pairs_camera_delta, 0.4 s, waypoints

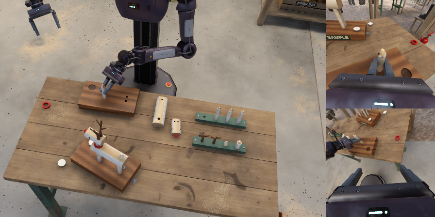R -602 -413 1775, 32 90 31, -95 30 11, 110. L -310 -91 1768, -56 83 7, -78 -55 31, 17. Base. Camera 1547, 6 -55 -83

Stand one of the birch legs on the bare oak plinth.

R: position x=+0 y=+0 z=+0 | L: position x=-1 y=+4 z=+5 grip=-9 | base forward=+0 left=+0 turn_left=+0.0
